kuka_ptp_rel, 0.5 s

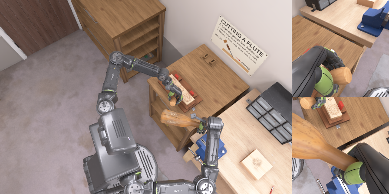R joints 89 22 -73 82 88 -94 17, 491 -52 1076, -36 -24 -90, 63 65 -43, 0, tips 13 52 118, 20 40 121, 5 35 118, -11 44 118, -28 47 109. L joints 94 65 -104 105 108 -45 21, 459 198 988, -32 -41 -86, -91 37 16, 26, tips -11 -25 119, 22 -63 124, 5 -69 125, -12 -74 122, -27 -69 109. Torso joints 456. Base. Camera 107 -254 2278, 14 39 -91, 93 -37 -2

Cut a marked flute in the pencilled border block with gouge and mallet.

R: SET_thumb({thumb_x 0.0, thumb_y 0.1, thumb_z 0.0})
R: SET_index({index_x 0.1, index_y 0.5, index_z 0.4})
R: SET_little({little_x -0.2, little_y 0.2, little_z 0.1})
L: PTP_REL {A1 -0.18, A2 0.92, A3 0.75, A4 0.54, A5 0.92, A6 0.68, A7 -0.24}
L: GRIP(9.7)
L: SET_thumb({thumb_x -1.1, thumb_y 0.9, thumb_z -0.5})
L: SET_index({index_x -0.4, index_y -1.2, index_z 1.3})
L: SET_middle({middle_x 1.0, middle_y -0.5, middle_z 0.2})
L: SET_little({little_x 1.4, little_y -0.4, little_z 0.3})
